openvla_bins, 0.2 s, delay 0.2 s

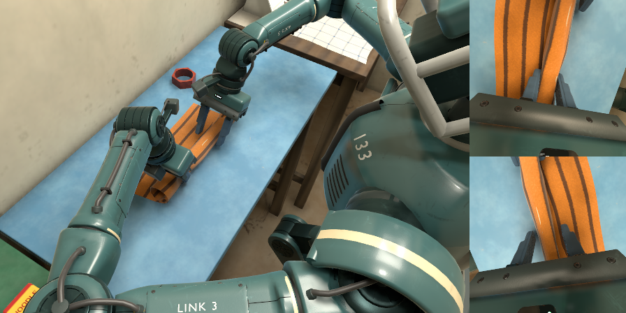R -55 -51 845, -30 78 55, -85 -48 22, 47. L -118 34 774, 14 39 91, 87 38 -30, 26. Base. Camera 654, 8 -63 -77

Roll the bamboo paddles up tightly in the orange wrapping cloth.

127 125 125 155 94 158 108 129 124 123 103 162 97 46 128 128 128
